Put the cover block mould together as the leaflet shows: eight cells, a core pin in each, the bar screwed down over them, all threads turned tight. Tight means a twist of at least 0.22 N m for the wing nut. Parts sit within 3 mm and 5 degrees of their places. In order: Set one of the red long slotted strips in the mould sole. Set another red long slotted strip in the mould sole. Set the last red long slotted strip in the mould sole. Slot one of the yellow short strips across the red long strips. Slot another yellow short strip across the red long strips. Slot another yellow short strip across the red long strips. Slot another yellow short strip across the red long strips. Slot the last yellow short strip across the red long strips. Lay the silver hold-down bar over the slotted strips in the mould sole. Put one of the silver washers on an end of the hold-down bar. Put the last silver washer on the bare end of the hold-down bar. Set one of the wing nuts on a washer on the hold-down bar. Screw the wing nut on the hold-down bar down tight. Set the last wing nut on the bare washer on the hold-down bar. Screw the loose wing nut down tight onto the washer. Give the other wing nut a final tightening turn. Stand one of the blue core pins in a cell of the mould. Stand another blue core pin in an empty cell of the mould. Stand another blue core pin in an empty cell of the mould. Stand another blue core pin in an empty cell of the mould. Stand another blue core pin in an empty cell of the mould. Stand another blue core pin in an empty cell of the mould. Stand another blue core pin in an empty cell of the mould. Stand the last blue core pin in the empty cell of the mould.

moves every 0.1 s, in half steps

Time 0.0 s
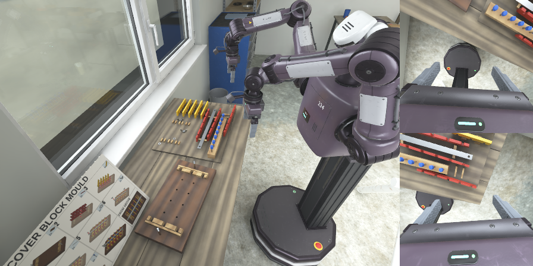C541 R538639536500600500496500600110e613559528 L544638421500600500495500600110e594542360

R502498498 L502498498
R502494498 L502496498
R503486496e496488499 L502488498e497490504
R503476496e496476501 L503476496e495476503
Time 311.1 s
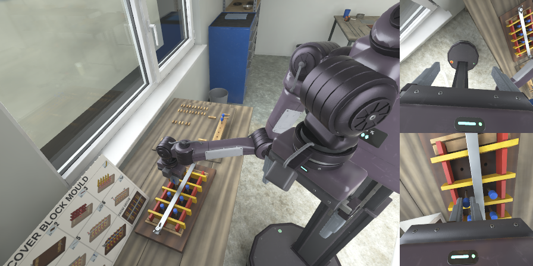C541 R463687389500600500589500454014e553626384 L537581301500600500445500584110e611485274

R502504500
hold
R504500499
hold
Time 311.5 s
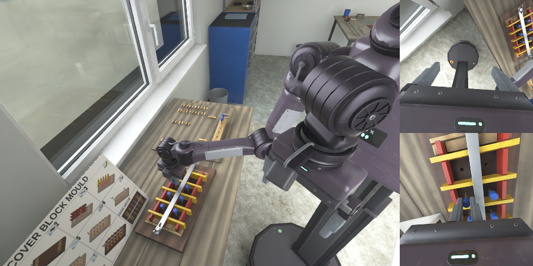C541 R463688389500600500589500454014e553626384 L537581301500600500445500584110e611485274

R502498500498500500500
R502498500
hold
hold
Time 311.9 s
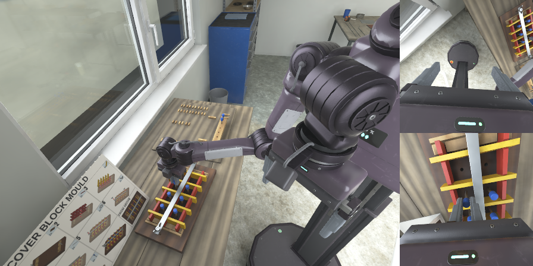C541 R463688389500600500589500454014e552626384 L537581301500600500445500584110e611485274

R502502500
R502508498
R502508498
R502504500500500500510
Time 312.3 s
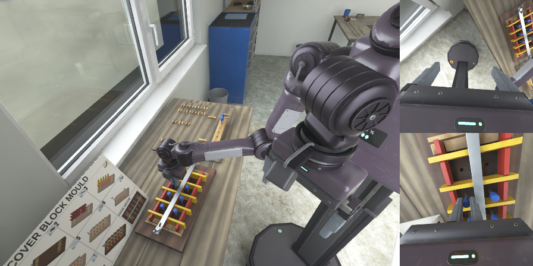C541 R463689389500600500589500454014e552626383 L537581301500600500445500584110e611485274

R502500500500500500504
hold
R502498498
R504498499500500500503
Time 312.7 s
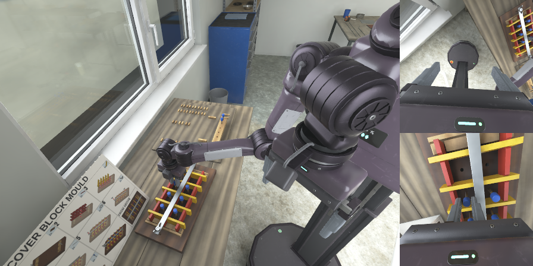C541 R463690389500600500589500454018e552626383 L537581301500600500445500584110e611485274

hold
hold
hold
R502496500
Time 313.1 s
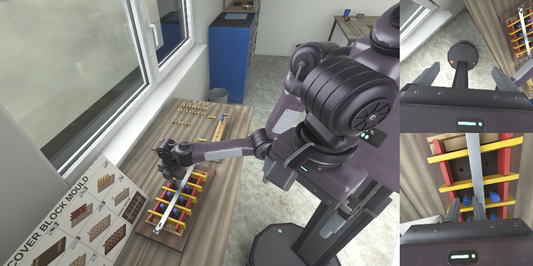C541 R463690389500600500589500454025e552626383 L537581301500600500445500584110e611485274

R502486500
R504474503
R515464521
R528462543500500500503
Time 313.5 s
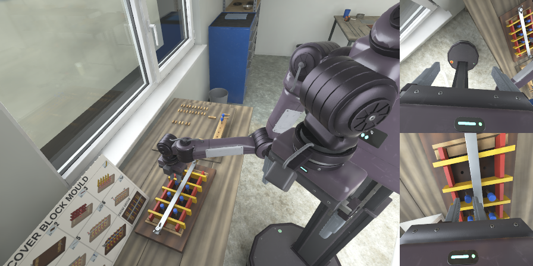C541 R465684392500600500589500454025e553626385 L537581301500600500445500584110e611485274

R540474567
R548488582
R551496589
R552498591
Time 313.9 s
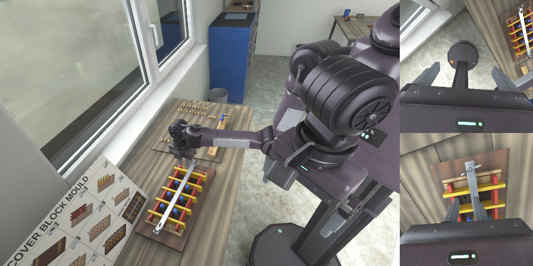C541 R475682411500600499589500454028e561628389 L537581301500600500445500584110e611485274

R553498589
R551498589
R551498589
R551498589
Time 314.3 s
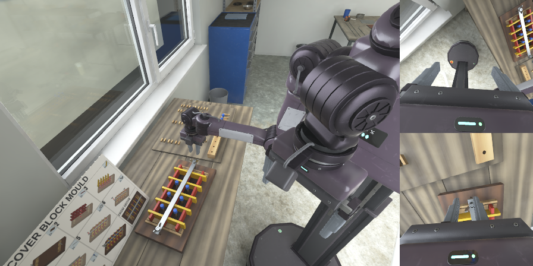C541 R486682431500600499589500454028e565628390 L537581301500600500445500584110e611485274

R553500589
R553500589
R551498589
R551496591
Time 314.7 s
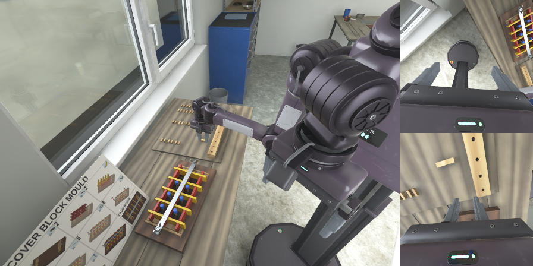C541 R496682451500600499589499454028e565628392 L537581301500600500445500584110e611485274

R551498591
R553498589
R553498589
R551498589
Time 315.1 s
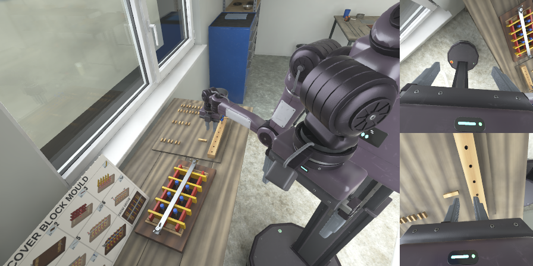C541 R508682471500600499589499454028e563627399 L537581301500600500445500584110e611485274

R551498589
R551498589
R549500585
R546500578
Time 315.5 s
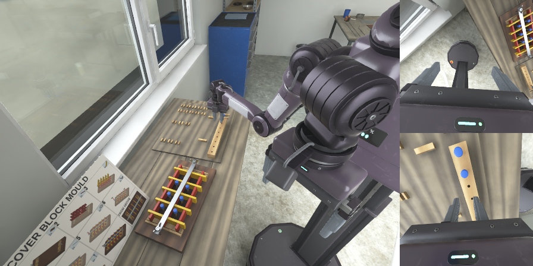C541 R518682491500600499589499454028e560623409 L537581301500600500445500584110e611485274

R537504560
R526506542
R516508527
R512508516
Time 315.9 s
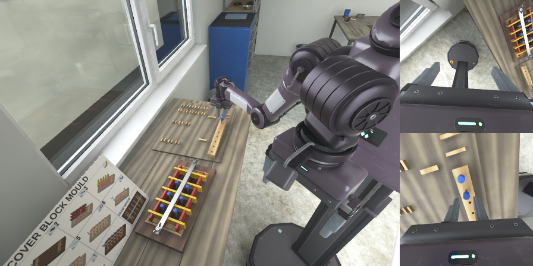C541 R523684499500600499589499454028e559620417 L537581301500600500445500584110e611485274

R509506507e507498509
R506504503e507498505
R504504501
hold
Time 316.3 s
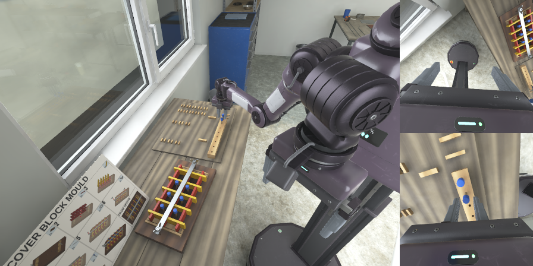C541 R523686500500600499589499454028e560620418 L537581301500600500445500584110e611485274

hold
hold
R500512498502500502500
R500522498
R502518498
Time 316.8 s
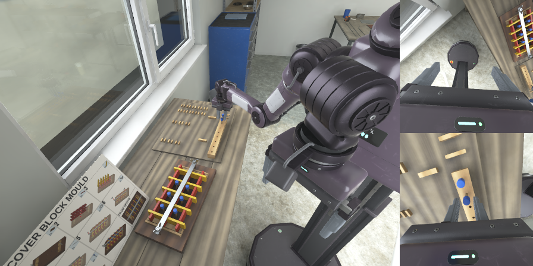C541 R523688500500600500589500454028e559620418 L537581301500600500445500584110e611485274

R502508500
hold
hold
R502498498500500500471
hold
